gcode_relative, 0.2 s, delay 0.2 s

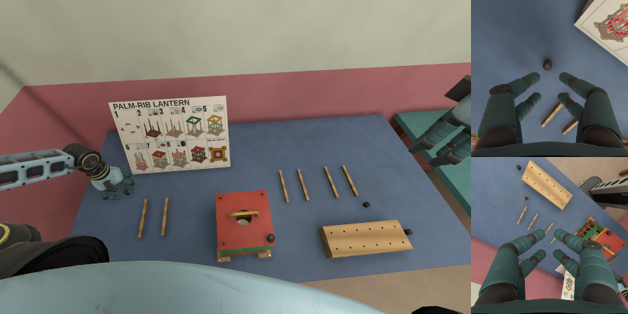R 383 -307 437, 0 0 -100, -76 64 0, 12, tips 19 -14 131, 19 14 132, -19 14 131, -19 -14 131. L 327 476 67, 0 0 -100, 71 -71 0, 27, tips 19 22 131, 19 -22 131, -19 -22 131, -19 22 131. Base. Camera 122 13 719, 54 9 -84, 17 -98 0

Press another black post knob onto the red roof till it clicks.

T1 G91 G1 X0.0 Y0.0 Z0.0 A0.0 B0.0 C0.0 S12.4
T2 G91 G1 X-0.2 Y0.7 Z-15.3 A0.0 B0.0 C0.0 S27.9
